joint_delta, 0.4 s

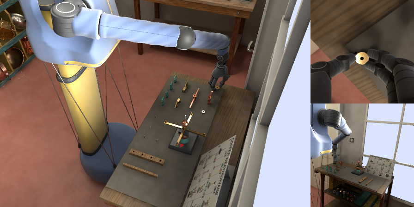R joints 81 -15 -123 54 -59 9 -64, 783 263 30, -1 0 -100, -67 -74 1, 23, tips 0 -26 176, 15 21 176, -15 18 177. Torso joints 903. Base. Camera 887 -1278 1413, -24 65 -72, 95 32 -3

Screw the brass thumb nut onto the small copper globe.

R519511513530488498512484t500512497i500499500m500494498 B500500500
